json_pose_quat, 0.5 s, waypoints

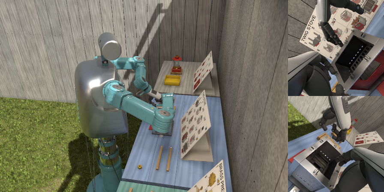R 398 -147 158, 1 1 -100, 50 87 1, 96, tips 16 -11 123, 23 105 124, 7 104 126. L 383 8 159, 14 24 -96, -86 51 0, 17, tips 17 -24 107, 17 -70 108, 6 -43 74. Base. Camera -147 -1364 1073, 26 83 -50, 95 -32 -3
{"right": {"position": [0.398, -0.147, 0.158], "rotation": [0.006, 0.257, 0.966, 0.005], "gripper": 0.096, "thumb": [0.016, -0.011, 0.123], "index": [0.023, 0.105, 0.124], "middle": [0.007, 0.104, 0.126]}, "left": {"position": [0.383, 0.008, 0.159], "rotation": [0.123, -0.492, 0.859, 0.069], "gripper": 0.017, "thumb": [0.017, -0.024, 0.107], "index": [0.017, -0.070, 0.108], "middle": [0.006, -0.043, 0.074]}, "base": [0.000, 0.000, 0.000]}

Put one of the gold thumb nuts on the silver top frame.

{"right": {"position": [0.398, -0.147, 0.185], "rotation": [0.005, 0.258, 0.966, 0.003], "gripper": 0.082, "thumb": [0.015, 0.002, 0.124], "index": [0.024, 0.094, 0.125], "middle": [0.006, 0.096, 0.125]}, "left": {"rotation": [0.117, -0.491, 0.861, 0.071], "gripper": 0.018, "middle": [0.006, -0.044, 0.072]}}
